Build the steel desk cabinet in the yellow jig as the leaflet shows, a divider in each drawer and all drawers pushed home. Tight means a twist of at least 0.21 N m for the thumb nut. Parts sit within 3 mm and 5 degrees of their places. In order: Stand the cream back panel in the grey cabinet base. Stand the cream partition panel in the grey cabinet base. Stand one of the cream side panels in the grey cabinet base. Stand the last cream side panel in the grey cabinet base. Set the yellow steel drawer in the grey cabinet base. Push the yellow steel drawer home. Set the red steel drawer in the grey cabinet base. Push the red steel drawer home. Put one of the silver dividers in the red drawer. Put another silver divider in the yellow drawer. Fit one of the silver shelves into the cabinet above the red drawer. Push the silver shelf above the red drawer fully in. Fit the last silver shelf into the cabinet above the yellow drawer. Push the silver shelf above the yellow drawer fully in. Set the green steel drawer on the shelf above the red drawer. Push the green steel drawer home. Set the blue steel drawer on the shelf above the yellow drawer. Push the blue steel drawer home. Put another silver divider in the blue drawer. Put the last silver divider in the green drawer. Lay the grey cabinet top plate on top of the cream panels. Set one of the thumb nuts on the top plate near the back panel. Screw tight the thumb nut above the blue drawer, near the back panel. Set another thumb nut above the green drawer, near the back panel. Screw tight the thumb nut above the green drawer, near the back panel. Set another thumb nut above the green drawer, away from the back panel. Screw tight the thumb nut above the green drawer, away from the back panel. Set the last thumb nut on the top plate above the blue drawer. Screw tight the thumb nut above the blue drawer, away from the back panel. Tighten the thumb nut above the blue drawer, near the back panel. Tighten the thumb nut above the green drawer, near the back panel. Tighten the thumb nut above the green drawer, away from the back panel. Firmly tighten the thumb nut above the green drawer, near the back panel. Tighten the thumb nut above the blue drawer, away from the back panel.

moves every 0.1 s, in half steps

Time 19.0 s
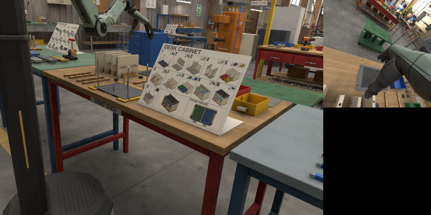C520 R463531677500600500590500544115t519487648i527625649m505626650r484626645e410517591

hold
hold
Ri501500500m501500500r500488501
Ri502500500m502500500r500451492
Ri503500500m502500500r502431465
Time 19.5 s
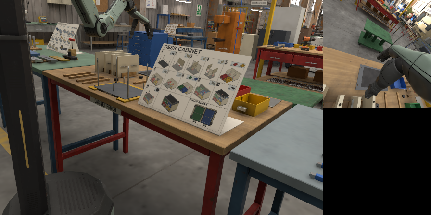C520 R463531677500600500590500544115t519487648i529625649m507626650r483588642e410517591

Rm502500500r503443438
Rr504475447
Rr501496473
hold
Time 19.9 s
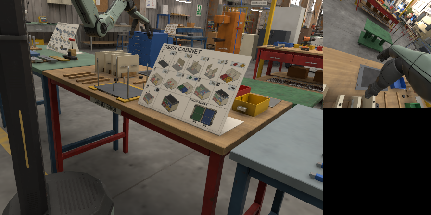C520 R463531677500600500590500544115t519487647i530625649m508626650r487548581e410517591

Ri500499500r500500498
R504502479503500504500t500504501i500494501m500496500
R508506446504500509500t500507501i500491501m500493500
R512510414507500513500t500509501i500490500m500490500
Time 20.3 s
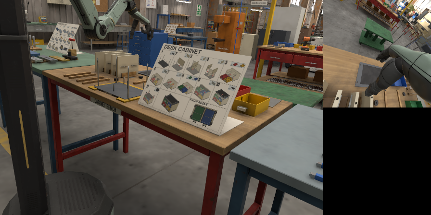C520 R464532670496600503590503544107t520493649i530616650m508620650r487548580e410520587

R516510393509500517500t500510500i500490500m500490500
R515512381510502518500t500510500i500490500m500490500
R513514379510504518500t500510500i500490500m500490500
R511514382509506517500t500510500i500490500m500489500
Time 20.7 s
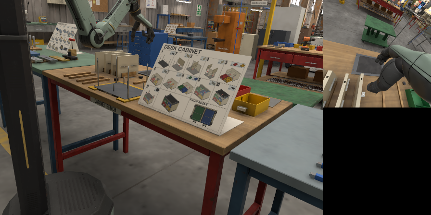C520 R466535644483598511590510543080t520506649i530603650m508606650r487548580e411528568

R510514382507508517500t500511500i500490500m500489500
R507514380509508515500t500511500i500489500m500489500
R505514379509508513500t500510500i500489500m500490500
R502514377509510513500t500510500i500489500m500490500
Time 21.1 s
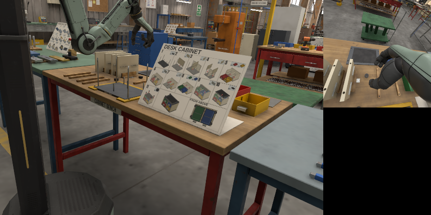C520 R467538618474594521591516539053t520519649i530589650m508592650r487548580e406534550

R503514379509512513500t500509500i500495500m500490500
R500514384508512511500t500508500i500497500m500495500
R497512391508512509500t500503500m500496500
R494512397507512507500t500499500i500498500m500499500
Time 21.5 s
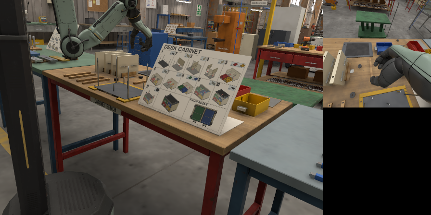C520 R466540593470590531593520531039t520527649i530584650m508584650r487548580e395537538

R493510402507514505500t500505499i500496499m500495499r500500498
R492510406505514505500t500501500i500499500m500499500r499500500
R491510410505514503500t500501500i500501500r500500501
R489510414504514501500m500502500r500500501
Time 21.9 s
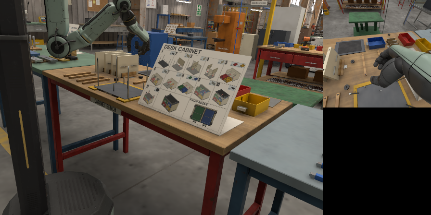C520 R464542573472588539595520522036t520528649i530583650m508583650r487548580e384537534

R489510414504514501500m500501500
R488508417504514501500
R484506420504514499500
R483506422504514499500
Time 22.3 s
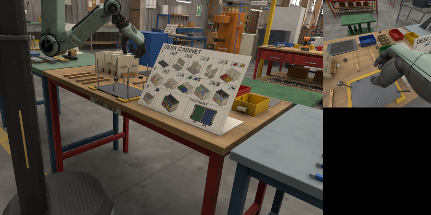C520 R461543555477586546597519513036t520528649i530584650m508584650r487548580e375537536

R483506424504516497500
R481506426502516498500
R480506427502516498500
R478506427501516496500
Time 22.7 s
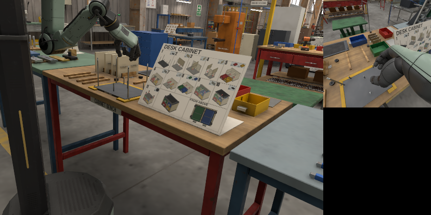C520 R457544541485585551599516503036t520528649i530584650m508584650r487548580e371536543

R476506427499518496500
R474504430499518496500
R472502430499518494500
R470502432499520494500
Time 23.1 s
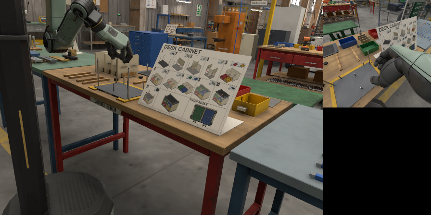C520 R451544523498585553599510487036t520528649i530584650m508584650r487548580e372535550

R467502435497520494500
R465502436497520493500
R463502438495522493500
R462500440493522493500
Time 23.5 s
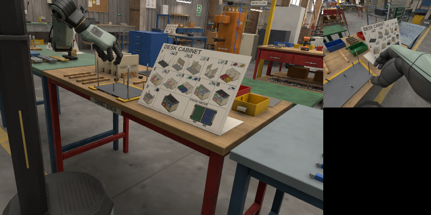C520 R444544509512586550595503470036t520528649i530584650m508584650r487548580e377534557

R460500441492522491500
R457500445490524492500
R456498450488526492500
R464498462491520494500
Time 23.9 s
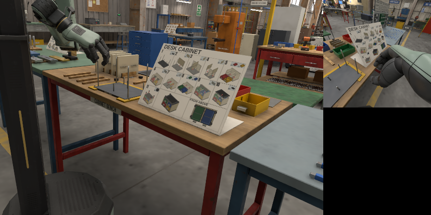C520 R436544499526587541589495455036t520528649i530584650m508584650r487548580e384533563

hold
R497502496
hold
R500500498
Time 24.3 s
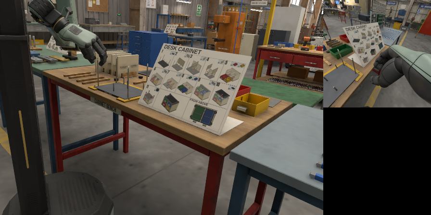C520 R434544496528588539587493452036t520528649i530584650m508584650r487548580e386533563

hold
hold
R523498514507492505500
R546494528514486508500
R552494537514484509500
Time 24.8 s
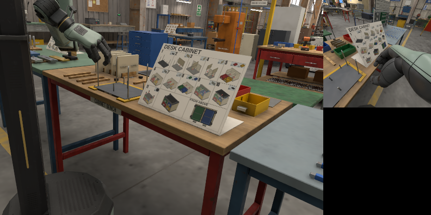C520 R439543500523586545590498457036t520528649i530584650m508584650r487548580e382534559

R551496541512486510500
R550496545512486510500
R546498550510488510500
R545500554508490511500
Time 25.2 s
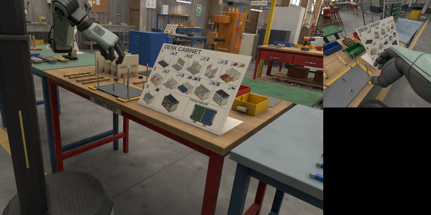C520 R449543510510584554594510467036t520528649i530584650m508584650r487548580e377535552

R546500558508490509500
R542500561506492509500
R537502564506494511500
R535502566504494511500
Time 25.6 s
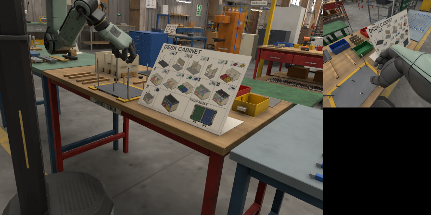C520 R458543524498581558595520475036t520528649i530584650m508584650r487548580e375536546

R532502569504494509500
R528502572502496508500
R524504573502498508500
R521504575501498506500
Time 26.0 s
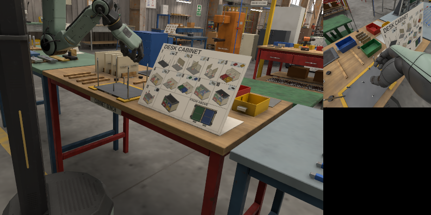C520 R464544540489580559594528479036t520528649i530584650m508584650r487548580e374536540

R517502576499500506500
R513502577499502506500
R509502576499502504500
R504502575498502502500
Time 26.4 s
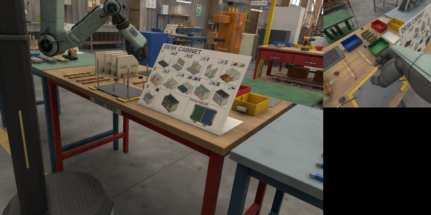C520 R467544557485581557592533478036t520528649i530584650m508584650r487548580e374536536

R500502575498504502500
R496500574498506500500
R493500571496506499500
R491500569496506499500
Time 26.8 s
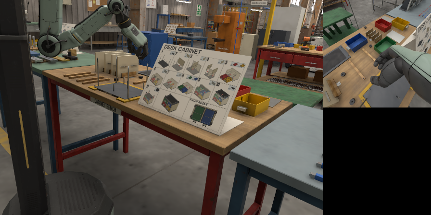C520 R466545573486582555591533474036t520528649i530584650m508584650r487548580e374536532

R488498565498506498500
R484496562497506496500
R484496562497508496500
R481496561497508496500
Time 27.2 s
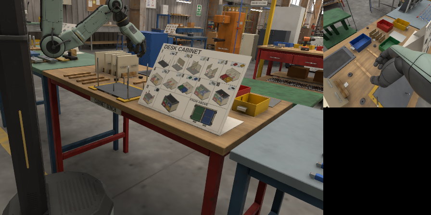C520 R463544587491584553590530468036t520528649i530584650m508584650r487548580e377537529

R479494559495508495500
R476494556495510493500
R474494554495510493500
R470492553497510493500
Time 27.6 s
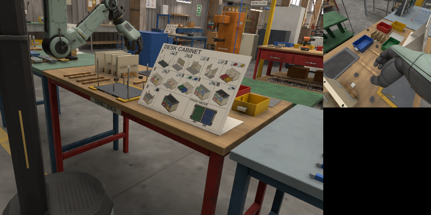C520 R459543598498587550588524460036t520528649i530584650m508584650r487548580e382537529

R467490551496510491500
R466490547494512491500
R478492533497508494500
R492498514
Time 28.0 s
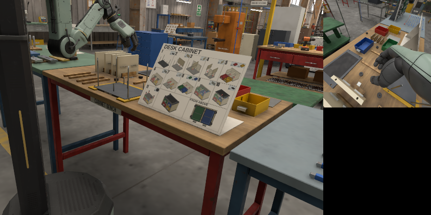C520 R453541609509588546586516452036t520528649i530584650m508584650r487548580e386537533

hold
hold
R500498498
hold
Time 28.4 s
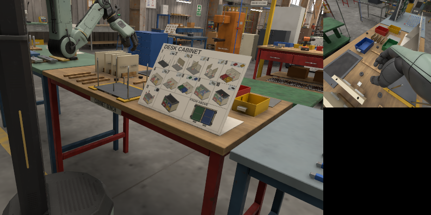C520 R452541610509588546586516452036t520528649i530584650m508584650r487548580e386537533

B498500500
B491500500
B478500500
R495498497 B466500500
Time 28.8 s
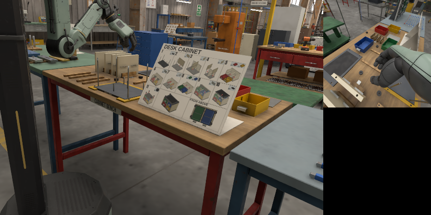C520 R449542608509588546586517452036t520528649i530584650m508584650r487548580e382537531

B456500500
B451500500
B449500501
B452500501
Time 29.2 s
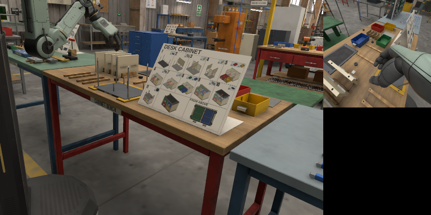C520 R429541598509588546586516452036t520528649i530584650m508584650r487548580e363537521

B458500500
B468500500
B480500500
hold
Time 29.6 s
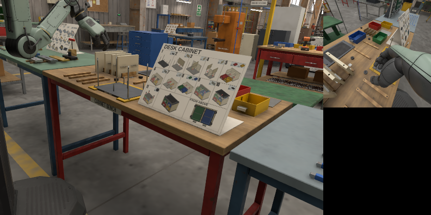C520 R415541592509588546586516452036t520528649i530584650m508584650r487548580e350537515

hold
R505504536498502500500 B500500500
R502504571496504499500
R496506595493504497500
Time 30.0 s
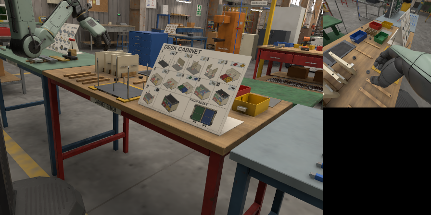C520 R416542599510589545585515450036t520528649i530584650m508584650r487548580e353537522

R495508609493504495500
R498508616493504495500
R501508618493506497500
R498506615493506497500
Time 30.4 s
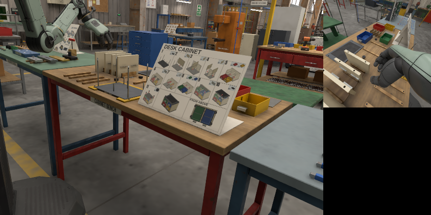C520 R416544625515591539584509446036t520528649i530584650m508584650r487548580e359533544

R493502611491506498500
R492502604492506500500
R494502595492506500500
R495502587492508500500
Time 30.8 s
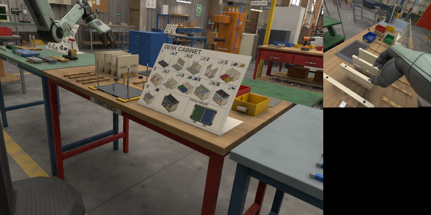C520 R415545648518593531581504441036t520528649i530584650m508584650r487548580e361523567

R493502577492508502500
R493502571492506502500
R494502564492506502500
R493504556493506503500
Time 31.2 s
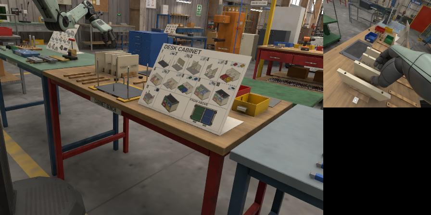C520 R414545664519596522577500436036t520528649i530584650m508584650r487548580e362510584

R493508548494506503500
R494514542494506503500
R496528529496506503500
R497536517498504502500
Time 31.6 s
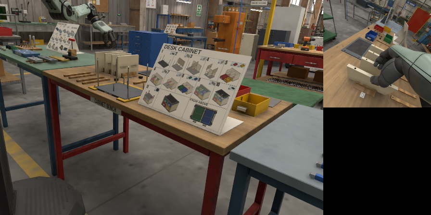C520 R412549673518597517573498432036t520528649i530584650m508584650r487548580e363497596

R499524506
hold
hold
hold
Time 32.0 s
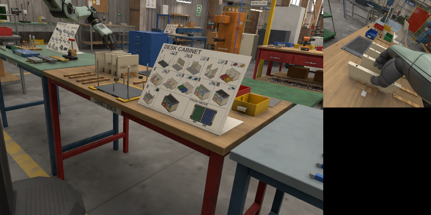C520 R412552674518597516573498432036t520528649i530584650m508584650r487548580e363496597

hold
R500522498
R499542496500498500500
R501546496
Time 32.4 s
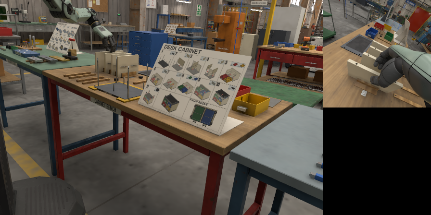C520 R412557673518597516573498432036t520528649i530584650m508584650r487548580e363496597

R500538500
R500522500
R500506500
hold
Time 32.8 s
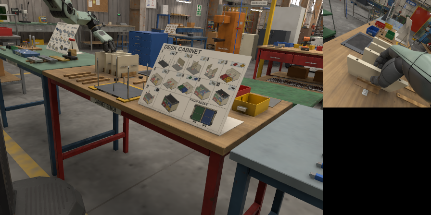C520 R412563673518597517574498432036t520528649i530584650m508583650r487548580e363496597

Rt500502500i500498500m500499500
Rt500505500i500495500m500495500
hold
Rt500504500i500495500m500495500
Rt500504500i500495500m500495500
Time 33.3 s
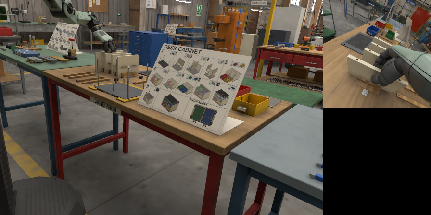C520 R412563673518597517574498432026t520533649i530578650m508578650r487548580e363496597

Rt500504500i500495500m500495500
Rt500504500i500495500m500495500
Rt500504500i500495500m500495500
Rt499504500i500495500m500495500
